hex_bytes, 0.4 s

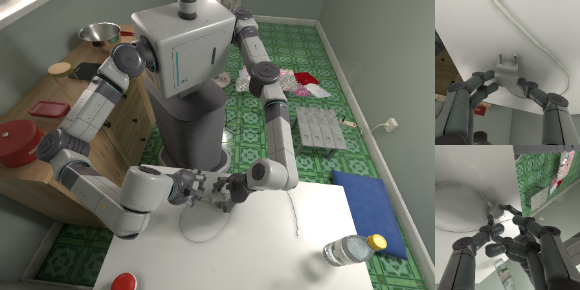R -28 566 256, 47 81 37, 28 -53 80, 0, tips 0 -14 140, 12 16 146, -12 -21 107. L 24 666 266, -53 84 6, 10 13 -99, 34, tips 0 25 145, 12 -29 148, -12 -23 146. Camera 697, 3 80 59, 100 -3 0

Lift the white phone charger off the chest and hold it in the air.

800800800800800800FF58008008008008008008008008008008008008008008008E080088780D80076E7F080073D805
